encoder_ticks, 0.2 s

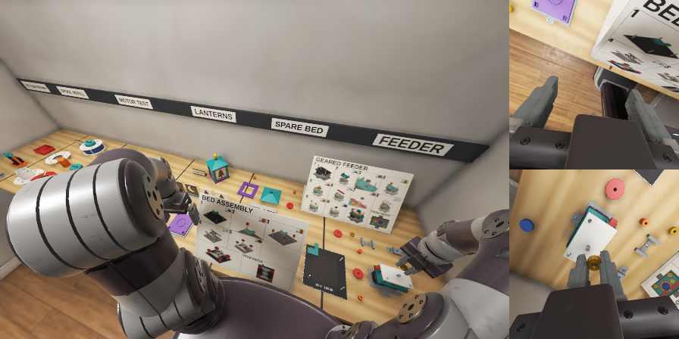R joints 36 15 26 102 0 36 -168, 352 -403 954, 0 -1 -100, 74 68 0, 18. L joints 43 -11 12 130 0 49 -31, 233 350 1072, 1 1 -100, 21 -98 0, 94. Torso joints 705. Base. Camera 20 24 1586, 69 22 -69, 30 -95 0
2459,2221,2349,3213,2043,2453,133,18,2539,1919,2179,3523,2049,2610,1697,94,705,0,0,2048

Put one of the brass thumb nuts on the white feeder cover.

2461,2235,2347,3200,2044,2458,130,0,2522,1919,2179,3523,2046,2612,1715,94,705,-24,28,2047
